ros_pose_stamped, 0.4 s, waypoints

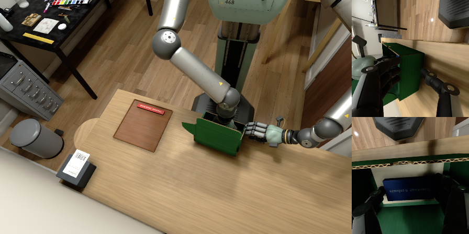R 495 21 849, 2 0 -100, 14 99 0, 105, tips 0 -63 145, 23 59 147, 0 59 146, -23 59 146. L 480 148 882, -11 -83 -55, 8 55 -83, 43, tips 0 31 145, 23 -29 147, 0 -29 147, -23 -30 147. Base. Camera 914 12 1774, -43 -22 -88, -29 95 -9
right_pose: {position: {x: 0.4953, y: 0.0213, z: 0.8491}, orientation: {x: 0.069, y: 0.998, z: 0.000, w: 0.008}}
right_gripper: {position: 0.1048}
right_thumb: {thumb_x: 0.0000, thumb_y: -0.0634, thumb_z: 0.1451}
right_index: {index_x: 0.0230, index_y: 0.0594, index_z: 0.1468}
right_middle: {middle_x: 0.0000, middle_y: 0.0590, middle_z: 0.1463}
right_ring: {ring_x: -0.0230, ring_y: 0.0587, ring_z: 0.1465}
left_pose: {position: {x: 0.4803, y: 0.1482, z: 0.8816}, orientation: {x: -0.064, y: -0.879, z: 0.472, w: 0.030}}
left_gripper: {position: 0.0430}
left_thumb: {thumb_x: 0.0000, thumb_y: 0.0313, thumb_z: 0.1445}
left_index: {index_x: 0.0230, index_y: -0.0294, index_z: 0.1466}
left_middle: {middle_x: 0.0000, middle_y: -0.0295, middle_z: 0.1466}
left_ring: {ring_x: -0.0230, ring_y: -0.0295, ring_z: 0.1465}
base: {forward: 0.0000, left: 0.0000, turn_left: 0.000}

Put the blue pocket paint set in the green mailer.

right_pose: {position: {x: 0.4944, y: 0.0201, z: 0.8471}, orientation: {x: 0.069, y: 0.998, z: -0.008, w: 0.012}}
right_gripper: {position: 0.1090}
right_thumb: {thumb_x: 0.0000, thumb_y: -0.0659, thumb_z: 0.1449}
right_index: {index_x: 0.0230, index_y: 0.0617, index_z: 0.1465}
right_middle: {middle_x: 0.0000, middle_y: 0.0603, middle_z: 0.1464}
right_ring: {ring_x: -0.0230, ring_y: 0.0600, ring_z: 0.1466}
left_pose: {position: {x: 0.4776, y: 0.1495, z: 0.8723}, orientation: {x: -0.062, y: -0.884, z: 0.462, w: 0.032}}
left_gripper: {position: 0.0279}
left_thumb: {thumb_x: 0.0000, thumb_y: 0.0309, thumb_z: 0.1444}
left_index: {index_x: 0.0230, index_y: -0.0164, index_z: 0.1444}
left_middle: {middle_x: 0.0000, middle_y: -0.0199, middle_z: 0.1454}
left_ring: {ring_x: -0.0230, ring_y: -0.0229, ring_z: 0.1455}
